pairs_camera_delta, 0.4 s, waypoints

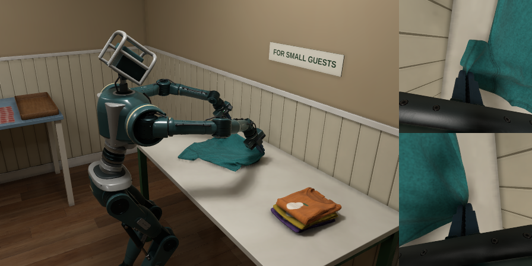R 338 92 1896, 50 63 59, 70 -70 15, 3. L 185 -72 2110, 50 63 59, -70 69 -15, 3. Base. Camera 874, 0 -92 -38

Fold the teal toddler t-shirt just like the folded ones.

R: position x=+0 y=+0 z=+0 rotation rx=-0.6 ry=-0.1 rz=+0.5 grip=-3 | L: position x=+0 y=-1 z=+0 rotation rx=-0.2 ry=-0.1 rz=+0.1 grip=-3 | base forward=+20 left=-24 turn_left=+0.0
